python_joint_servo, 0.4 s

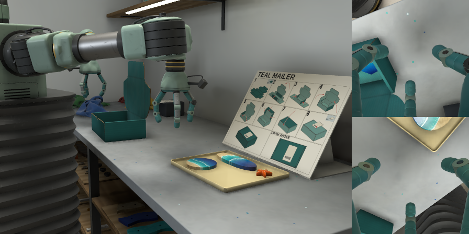R joints 103 67 -99 117 -119 109 22, 415 -349 126, 0 1 -100, -99 12 0, 96, tips 0 -56 147, 49 28 147, -49 28 146. L joints 87 53 -74 104 -135 129 91, 484 297 149, 0 0 -100, 6 100 0, 71, tips 0 44 147, 38 -22 147, -37 -22 147. Torso joints 364. Base. Camera -320 -1166 330, 66 73 -18, 74 -67 0
right.servo_j([1.796, 1.171, -1.735, 2.042, -2.084, 1.900, 0.376])
right.gripper.move(0.096)
right.move_thumb(0.000, -0.056, 0.147)
right.move_index(0.049, 0.028, 0.147)
right.move_middle(-0.049, 0.028, 0.146)
left.servo_j([1.518, 0.920, -1.299, 1.812, -2.360, 2.250, 1.587])
left.gripper.move(0.071)
left.move_thumb(0.000, 0.044, 0.147)
left.move_index(0.038, -0.022, 0.147)
left.move_middle(-0.037, -0.022, 0.147)
torso.move(0.364)
base.move(0.000, 0.000, 0.000)

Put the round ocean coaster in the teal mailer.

right.servo_j([1.740, 1.321, -1.794, 1.856, -2.125, 1.815, 0.093])
right.move_thumb(0.000, -0.055, 0.147)
right.move_middle(-0.048, 0.028, 0.146)
left.servo_j([1.518, 0.919, -1.300, 1.810, -2.361, 2.250, 1.587])
left.move_index(0.039, -0.022, 0.147)
left.move_middle(-0.038, -0.022, 0.147)
